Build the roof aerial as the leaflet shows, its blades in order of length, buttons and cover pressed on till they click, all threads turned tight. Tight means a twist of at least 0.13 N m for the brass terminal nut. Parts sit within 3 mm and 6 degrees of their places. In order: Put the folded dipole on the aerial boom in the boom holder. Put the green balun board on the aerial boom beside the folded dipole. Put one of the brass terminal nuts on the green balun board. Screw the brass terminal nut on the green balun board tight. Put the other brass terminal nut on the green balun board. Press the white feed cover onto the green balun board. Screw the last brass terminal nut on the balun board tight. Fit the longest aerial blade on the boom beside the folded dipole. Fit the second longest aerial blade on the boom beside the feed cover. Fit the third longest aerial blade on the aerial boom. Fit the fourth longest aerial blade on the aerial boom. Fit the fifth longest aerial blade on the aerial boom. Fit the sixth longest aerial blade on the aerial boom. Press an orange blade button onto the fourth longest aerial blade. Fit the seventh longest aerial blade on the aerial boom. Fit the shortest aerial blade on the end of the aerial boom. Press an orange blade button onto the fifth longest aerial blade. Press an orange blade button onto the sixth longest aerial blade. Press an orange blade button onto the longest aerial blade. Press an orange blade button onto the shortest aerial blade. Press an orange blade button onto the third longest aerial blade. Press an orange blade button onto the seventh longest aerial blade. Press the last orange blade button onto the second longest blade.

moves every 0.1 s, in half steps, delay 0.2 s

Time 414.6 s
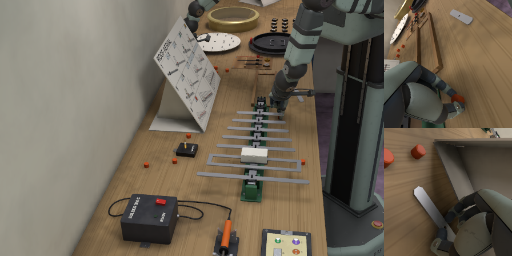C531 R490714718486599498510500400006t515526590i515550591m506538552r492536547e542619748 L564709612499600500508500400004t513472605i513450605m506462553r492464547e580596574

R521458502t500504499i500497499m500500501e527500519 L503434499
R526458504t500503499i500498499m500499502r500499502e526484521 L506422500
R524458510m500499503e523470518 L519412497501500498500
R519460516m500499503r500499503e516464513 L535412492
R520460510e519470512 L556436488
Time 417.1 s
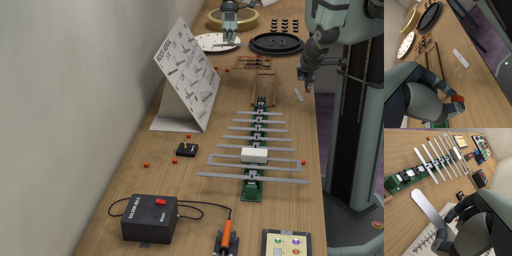C531 R528663656495600500493500400005t514526591i515550592m506537556r492535550e543612748 L585682608501600500508500400004t513472605i513450605m506462553r492464547e596568572

R526498390501506498500
R525498387499506497500
R522498388498506499500
R524498389501506498500e466494368
R524498389501504498500e480496370
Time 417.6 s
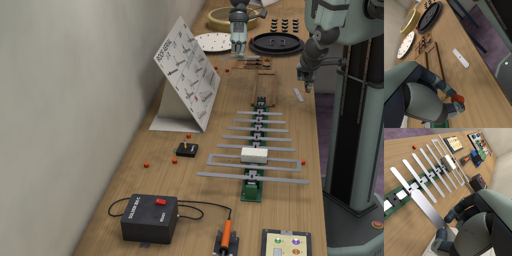C531 R533662629497600501488500401005t514526591i515550592m506537556r492535550e519611716 L585682608501600500508500400004t513472605i513450605m506462553r492464547e596568572

R524504389499504497500e493504375
R525514394498506499500
R522534406498506499500i501497498m500500501
R521548420499504497500t501504498i501496497
R516556444m500500499r500500499
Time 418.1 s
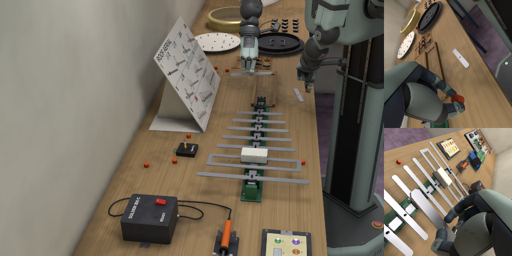C531 R539665596500600501482501402005t514526591i515550592m506537556r492535550e514610681 L585682608501600500508500400004t513472605i513450605m506462553r492464547e596568572

R511556468500502500500t501505498e508544469
R507546483m500500498r500501498
R506530491t500503498i500498499r500500499
R505514498m500500501r500500501
hold
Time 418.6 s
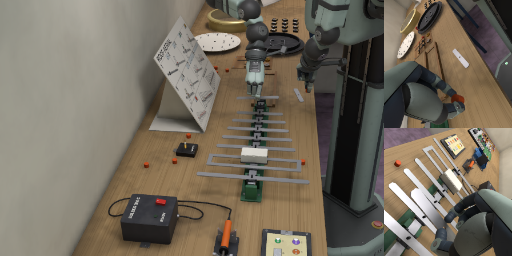C531 R542679584501600502480502402005t515526591i515550591m506537555r492536549e517619667 L585682608501600500508500400004t513472605i513450605m506462553r492464547e596568572

Rt500503499
hold
hold
hold
R501500503
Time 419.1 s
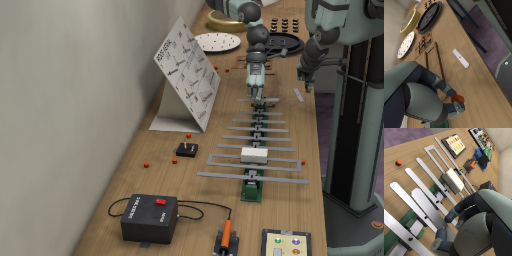C531 R542680584501600501480501402005t515526591i515550591m506537556r492535550e517620667 L585682608501600500508500400004t513472605i513450605m506462553r492464547e596568572

L501500503
hold
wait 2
B497497500
Lt500491497 B489489501
B478478503
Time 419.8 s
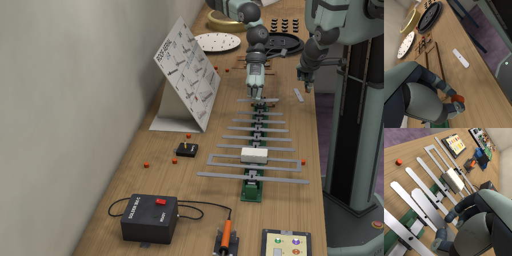C531 R542680584501600501480501402005t515526591i515550591m506537556r492535550e517620667 L585682608501600500508500400004t513472605i513450605m506462553r492464547e595568573

R502494512 B469468504
B464464504
B465465504
B471471504
B483482502
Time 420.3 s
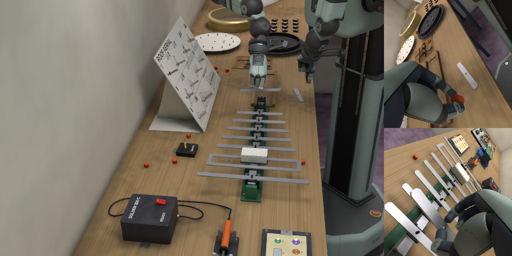C531 R546680601501600501481501402005t515526591i515550591m506537556r492535550e520620684 L589682625501600500509500400004t513472604i513450605m506462553r492464547e600568590

hold
R501504487
hold
hold
hold
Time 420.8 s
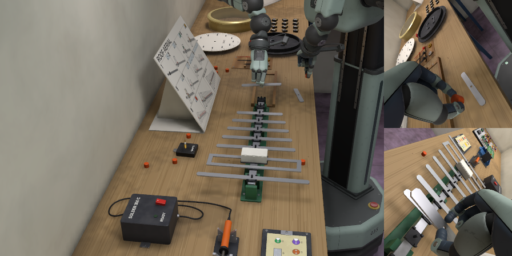C531 R548681611501600501482502402005t515526591i515550591m506537556r492535550e523620694 L591683635501600500509500400004t513472604i513450605m506462553r492464547e602568600

hold
hold
hold
hold
hold
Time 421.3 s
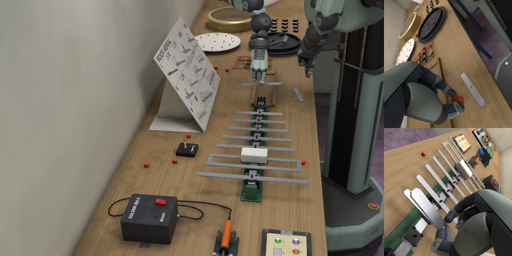C531 R549680612501600501482501402005t515526591i515550591m506537556r492535550e523620694 L591682637501600500509500400004t513472604i513450605m506462553r492464547e602568601

R501516503501500503500
R501536503502498505500
R500550500503498508500
R498554499505498510500
R501546498503498508500
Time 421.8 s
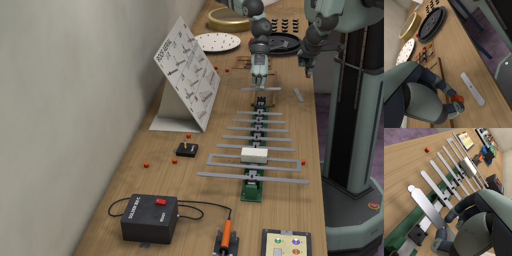C531 R548686612498600503483502402005t515526591i515550591m506537556r492535550e523622694 L591682636501600500509500400004t513472604i513450605m506462553r492464547e602568601

R501528498502500505500e504522495
R501514503501500503500
R501504503
hold
hold
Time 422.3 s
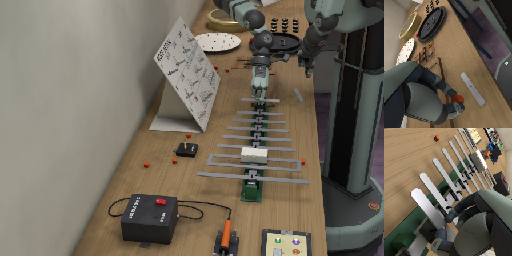C531 R548695611493600505483504401005t515526591i515550591m506537556r492535550e524627691 L591682636501600500509500400004t513472604i513450605m506462553r492464547e602568601

hold
R504502501
R503506503
R505508504499502502500
R505508504
R504508501
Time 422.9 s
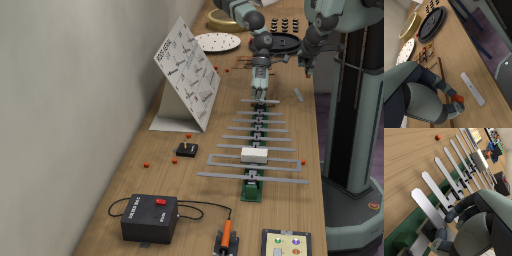C531 R548696611493600505483504402005t515526591i515550591m506537556r492535550e525628692 L591682636501600500509500400004t513472604i513450605m506462553r492464547e602568601

R502508501
R502508501
R502508501
R502508501
R502508501
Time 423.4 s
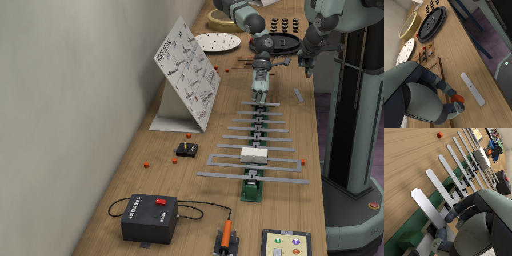C531 R548698612492600505482504402005t515526591i515550591m506537556r492535550e525629691 L591682636501600500509500400004t513472604i513450605m506462553r492464547e602568601

R502508501
R502508501
hold
hold
R502498501t500505498i500497499
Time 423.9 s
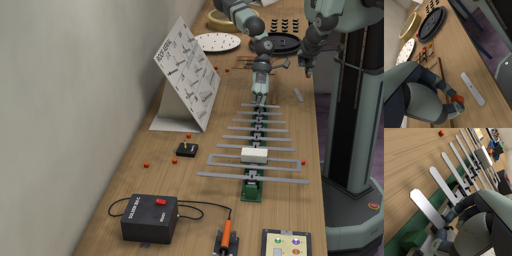C531 R548700612492600505482503402005t515525591i515550591m506537556r492535550e525630692 L591682636501600500509500400004t513472604i513450605m506462553r492464547e602568601

Rt500504498
hold
hold
hold
hold
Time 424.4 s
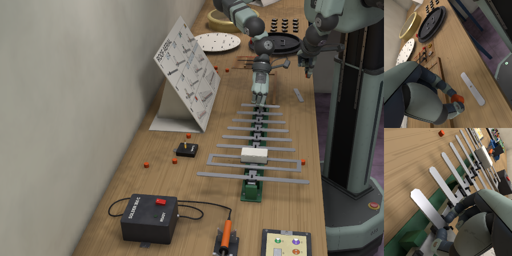C531 R548700612492600505482504402005t515525591i515550591m506537556r492535550e525630691 L591682636501600500509500400004t513472604i513450605m506462553r492464547e602568601

Rt500502499i500499499
R502498501t500500501i500499500
Rt500499500i500501500
hold
Rt500498499i500502500
Rt500498500i500502500
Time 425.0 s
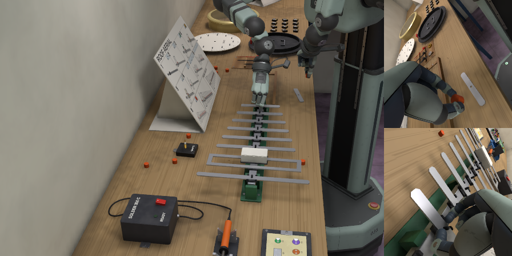C531 R548700612492600505482503402006t515525591i515550591m506537556r492535550e525630691 L591682636501600500509500400004t513472604i513450605m506462553r492464547e602568601

Rt499495500i499506500 Lt502491498
Rt500497500i499506500m500500503r500499503
R501498503m500500504r500499504
Rt500499500i500503500m500500505r500499504 L501496496500504500500
R502498501t500498500i500503500 L498488482500516500500
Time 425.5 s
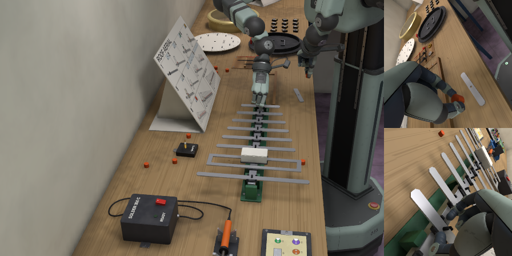C531 R548700612492600505482504402013t514521590i514556591m506536558r492535551e525630691 L591682636501600500509500400004t513472605i513450605m506462553r492464547e602568601

Rr500500502 L494484465499530502500
R502498501 L490488444499542502500
L488496431500546500500
L488502433500546500500
R500492500 L490508444500540500500
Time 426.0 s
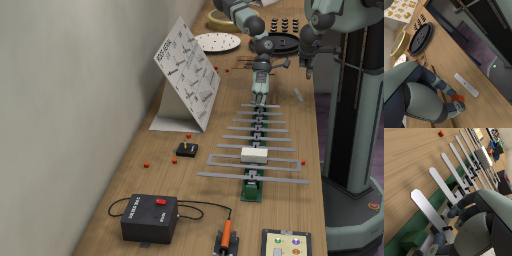C531 R549700612492600505482503402017t514519590i514560591m506537562r492534555e525630691 L590680629500600500489500401004t514472605i513450605m506462553r492464547e604566601

R502476501 L495512464500528500500
R508462507500494500500 L499512480499516502500
R520458521500478500500
R535462537503462499500 L502502501
R549476551503446497500e485494544 Lt500491497
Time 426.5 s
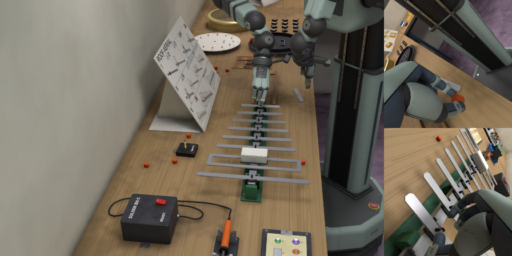C531 R549695612492600505486503401017t514519590i514560591m506537562r492534555e524627692 L587682615499600500458500409004t514472605i513450605m506462553r492464547e600570601

R556490561502436494500
R559496564502432494500
R559498562501432496500
R560498560501432496500
R559500562502432494500e497502518
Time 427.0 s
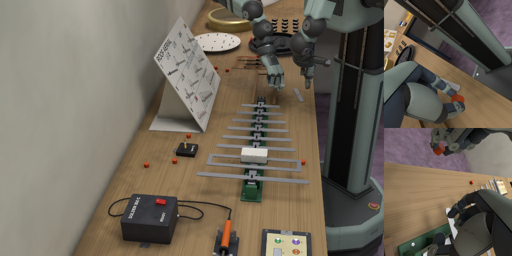C531 R561690625493600503534505406017t514519590i514560591m506537562r492534555e521624703 L587682615499600500458499409004t513472604i513450605m506462553r492464547e600571601

R559502562502434494500e499502508
R558506561502434494500e501504498
R558512559501432496500e503506486
R555524556501432496500
R549538551503434497500
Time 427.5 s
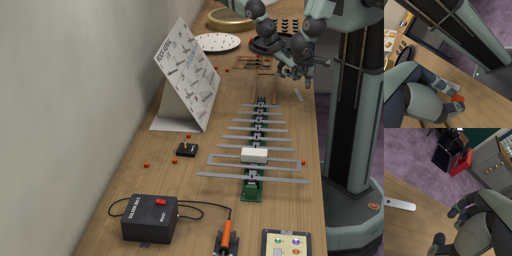C531 R579691643497600500586502450017t514519590i514560591m506537562r492534555e520624706 L587682615499600500458499409004t513472604i513450605m506462553r492464547e600571601

R540550541503442497500
R529552529501454496500
R519546518501470498500e512528475
R510536513
R507522509500498500500
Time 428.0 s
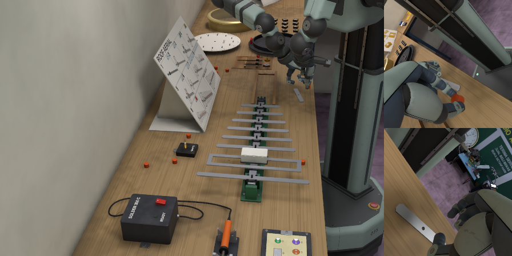C531 R589703654500600500600500500017t514519590i514560591m506537562r492534555e523628696 L587682615499600500458499409004t513472604i513450605m506462553r492464547e600571601

R503510503500500500500
R502502501
hold
hold
hold
R501510503
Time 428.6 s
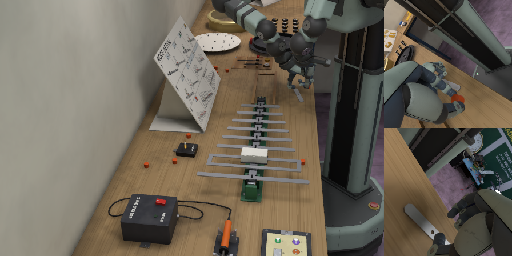C531 R590707656501600501600499503017t514519590i514560591m506537562r492534555e524631695 L587682615499600500458499409004t513472604i513450605m506462553r492464547e600571601

R499522502
R501528503
R502528501
R502522501
R501516503
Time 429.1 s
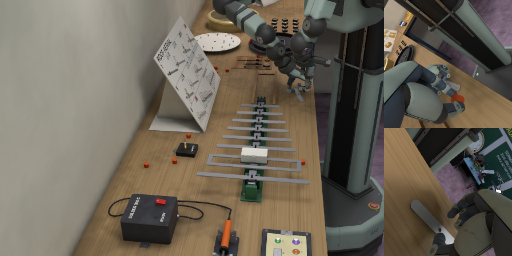C531 R590712656501600500600499503017t514519590i514560591m506537562r492534555e525633695 L587682615499600500458499409004t513472604i513450605m506462553r492464547e600571601

hold
hold
R500502500t500502500i500499501
Rt500505500i500496501
R500504500
Ri500496501
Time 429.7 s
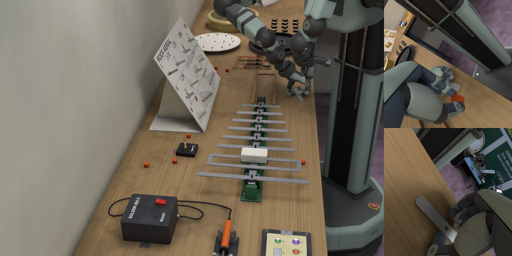C531 R590714656501600500600499503016t514519590i514559591m506537562r492534555e525635695 L587682615499600500458499409004t513472604i513450605m506462553r492464547e600571601

R499502502i500496501
Rt500502500i500496501
Ri500496501
R499504502t500503501i500496501
Ri500496501
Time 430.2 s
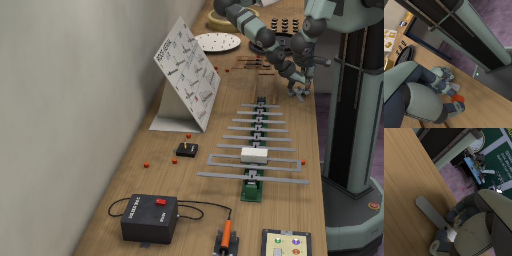C531 R590714656501600500600499503008t514524590i515553591m506537562r492534555e525635695 L587682615499600500458499409004t513472604i513450605m506462553r492464547e600571601

Rt500503500i500496501 Lt499491497
R499504502t500500499i500499500
R499504502t501502498i501498498m500500499r500500498
R499502502m500500497
Rt500504499i500497499r500500497
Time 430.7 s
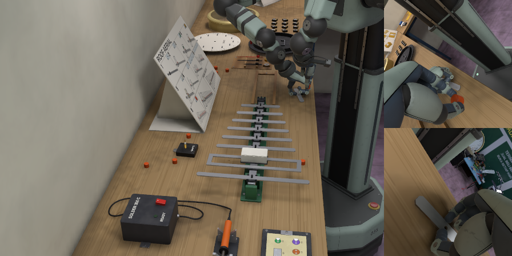C531 R590714656501600500600499503006t514525590i515550591m506537562r492534555e525635695 L587682615499600500458499409004t512472604i513450605m506462553r492464547e600571601

Rm500500497
Rm500500497r500500498
Ri501496499r500500498
R502498501
R502490501m500500498r500500498 Lt502491497
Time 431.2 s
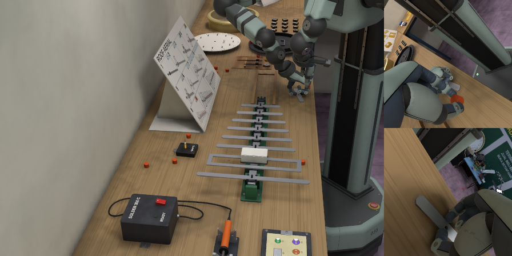C531 R590714656501600500600499503005t514526590i515551591m506537557r492534552e525635695 L587682615499600500458499409004t512472604i513450605m506462553r492464547e600571601

R500478500
R500458500t501505498i500495498m500500498r500501498
R501442503
R498430499500508500500
R493426495500520500500m500501499r500501498e485464528
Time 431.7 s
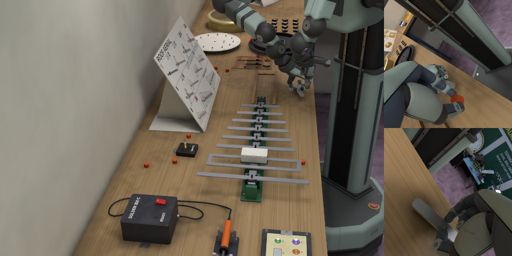C531 R590708656501600500600499503005t514526590i515550591m506537555r492535549e524632695 L587682615499600500458499409004t512472604i513450605m506462553r492464547e600571601

R485436488500536500500e484478547
R474454479498548499500
R464468471498554499500
R461478468500556500500
R460486465500556500500
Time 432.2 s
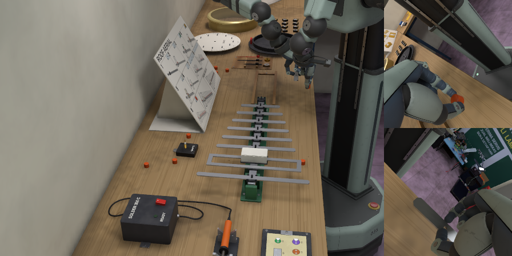C531 R585692652501600499596499473006t515526590i515550591m506538554r492536547e520624704 L587682615499600500458499409004t512472604i513450605m506462553r492464547e600571601

R458492464500554500500
R458496464500554500500e498508527
R458498464500554500500e499510519
R458500464500554500500e499508513
R456498463500554500500e500504506
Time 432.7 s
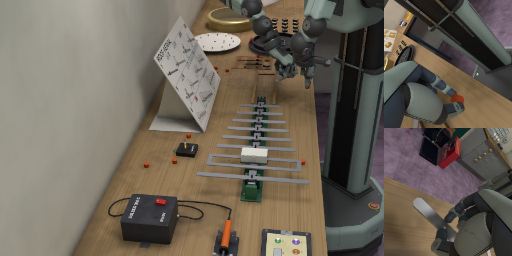C531 R575689643501600500574499432006t515526590i515550591m506538554r492536547e519623713 L587682615499600500458499409004t512472604i513450605m506462553r492464547e600571601

R456498463499554502500e501504498
R458500464499554502500e501506492
R458504464500554500500e502506484
R459506467500554500500e502506479
R459510467499554502500e505508470
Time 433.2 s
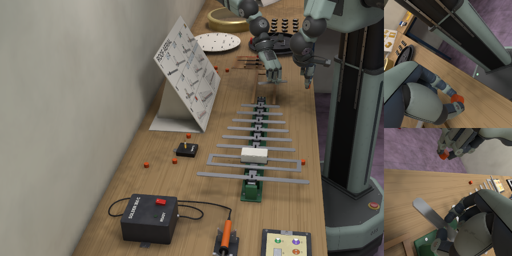C531 R561689632501600500526499403006t515526590i515550591m506538554r492536547e519625714 L587682615499600500458499409004t512472604i513450605m506462553r492464547e600571601

R463516468499552502500
R476520478500536500500
R488522487500520500500
R495514496
hold
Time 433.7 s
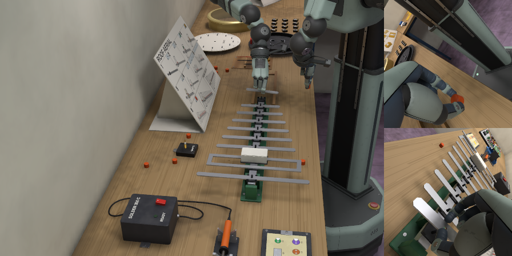C531 R551694624501600500484500401006t515526590i515550591m506538554r492536547e520627707 L587682615499600500458499409004t512472604i513450605m506462553r492464547e600571601

hold
hold
R502500501500502500500
R502502501500502496500
R504506501499502491500
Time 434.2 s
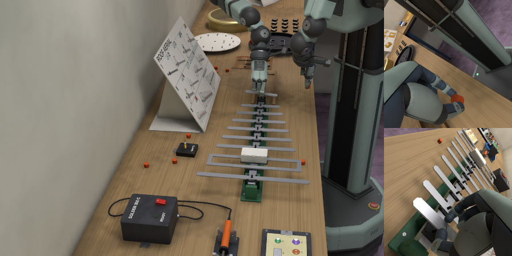C531 R551695624501600500482500402006t515526590i515550591m506538554r492536547e521628706 L587682615499600500458499409004t512472604i513450605m506462553r492464547e600571601

R501508503500502489500
R501508503500500489500
R502508501500500494500
R502508501 Lt502491498
R504508500
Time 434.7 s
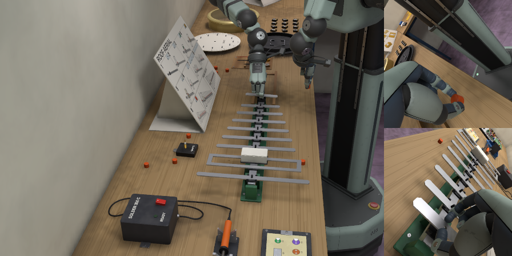C531 R551697624509600500480501402006t515526590i515550591m506538554r492536547e521629708 L587682615499600500458499409004t512472604i513450605m506462553r492464547e600571601

R502508501
R502508501
R502508501
R502508501
R502508501
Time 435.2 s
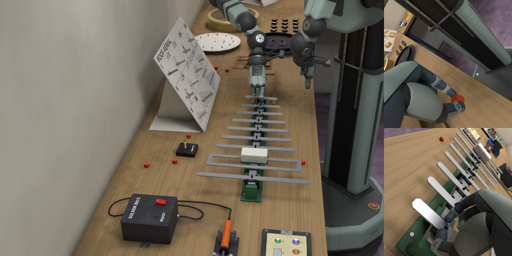C531 R551700624509600500480502402006t515526590i515550591m506538554r492536547e521631708 L587682615499600500458499409004t513472605i513450605m506462553r492464547e600571601

R502498501
hold
hold
hold
hold
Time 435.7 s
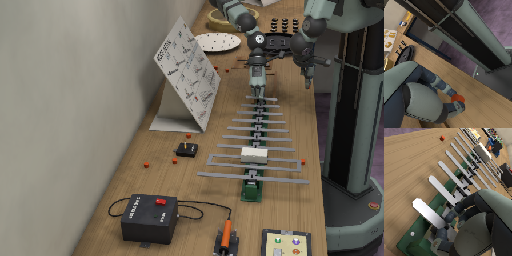C531 R551700624509600500480502402006t515526590i515550591m506538554r492536547e521631708 L587682615499600500458499409004t513472605i513450605m506462553r492464547e600571601

hold
Rt500503499i501497498m500500499
R502496501t500501500i500499500m500500499
Rt500499500i500501500m500500501
Rm500500501
Rt500498500i500502500
